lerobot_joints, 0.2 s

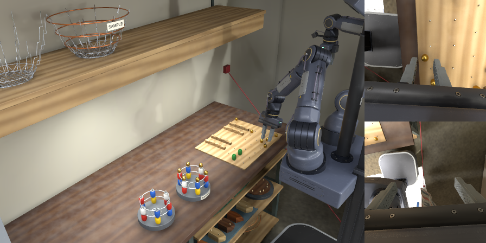R joints -17 -19 -22 103 -27 93 -6, 278 -377 377, 0 0 -100, 0 -100 0, 110. L joints -72 65 -42 107 19 42 115, 362 -7 66, 0 24 -97, 100 -2 0, 30. Torso joints 564. Base. Camera -429 1287 993, 65 -59 -48, -69 -73 -4
{"right_j1.pos": -17.3, "right_j2.pos": -19.2, "right_j3.pos": -22.3, "right_j4.pos": 102.5, "right_j5.pos": -27.3, "right_j6.pos": 92.9, "right_j7.pos": -6.1, "right_grip.pos": 100, "left_j1.pos": -71.7, "left_j2.pos": 65.3, "left_j3.pos": -41.8, "left_j4.pos": 106.6, "left_j5.pos": 19.0, "left_j6.pos": 42.4, "left_j7.pos": 114.7, "left_grip.pos": 27, "t1.pos": 564.2, "forward.pos": 0.0, "left.pos": 0.0, "turn_left.pos": 0.0}

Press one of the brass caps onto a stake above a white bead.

{"right_j1.pos": -17.3, "right_j2.pos": -19.2, "right_j3.pos": -22.3, "right_j4.pos": 102.5, "right_j5.pos": -27.3, "right_j6.pos": 92.9, "right_j7.pos": -6.1, "right_grip.pos": 100, "left_j1.pos": -71.6, "left_j2.pos": 65.2, "left_j3.pos": -41.8, "left_j4.pos": 106.9, "left_j5.pos": 19.0, "left_j6.pos": 42.1, "left_j7.pos": 114.6, "left_grip.pos": 27, "t1.pos": 564.2, "forward.pos": 0.0, "left.pos": 0.0, "turn_left.pos": 0.0}
